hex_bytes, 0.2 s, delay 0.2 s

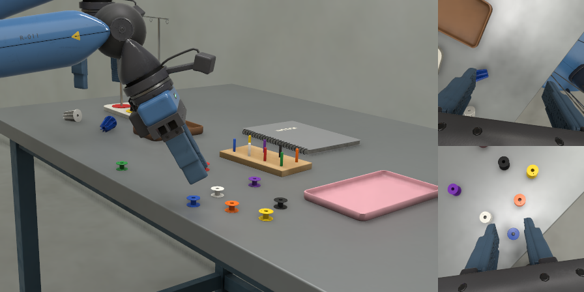R -28 266 870, 49 87 1, 2 0 -100, 37. L -234 197 1241, 1 100 0, -56 1 -83, 94. Camera 323, 1 26 97, 100 -2 0

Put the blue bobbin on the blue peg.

7ED7FF8268008008009A2800800800800800800000
